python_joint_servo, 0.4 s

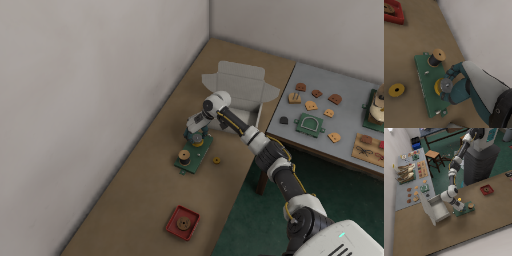R joints 33 56 58 79 -81 -61, 464 -592 873, 0 0 -100, 82 57 0, 37, tips 15 20 125, 24 72 125, 6 73 125, -10 43 56, -22 42 51. Torso joints 325. Base. Camera 204 145 2051, 21 -54 -82, -95 -30 -4
arm.servo_j([0.582, 0.979, 1.013, 1.377, -1.422, -1.062])
arm.gripper.move(0.037)
arm.move_thumb(0.015, 0.020, 0.125)
arm.move_index(0.024, 0.072, 0.125)
arm.move_middle(0.006, 0.073, 0.125)
arm.move_ring(-0.010, 0.043, 0.056)
arm.move_little(-0.022, 0.042, 0.051)
torso.move(0.325)
base.move(0.000, 0.000, 0.000)

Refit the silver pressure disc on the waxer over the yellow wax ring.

arm.servo_j([0.547, 1.059, 1.122, 1.470, -1.480, -1.024])
arm.gripper.move(0.053)
arm.move_thumb(0.015, 0.012, 0.125)
arm.move_index(0.024, 0.080, 0.125)
arm.move_middle(0.006, 0.080, 0.125)
arm.move_ring(-0.010, 0.041, 0.060)
arm.move_little(-0.022, 0.041, 0.054)
